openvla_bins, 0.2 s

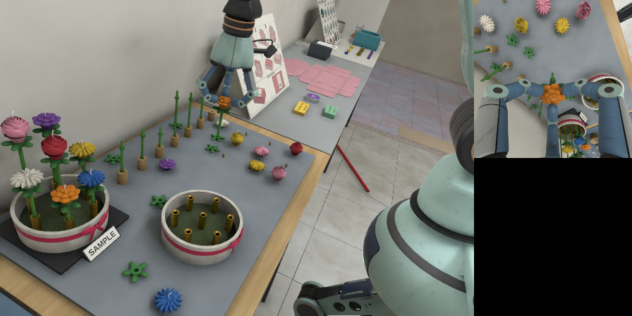R -28 -124 736, -19 81 56, -4 56 -83, 32, tips 0 -24 132, 22 11 133, -22 11 133. Base. Camera 512, 18 -81 -55

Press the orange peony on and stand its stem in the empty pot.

131 149 98 128 128 128 32 128 128 128 128 128 128 128 128 128 128 128 128
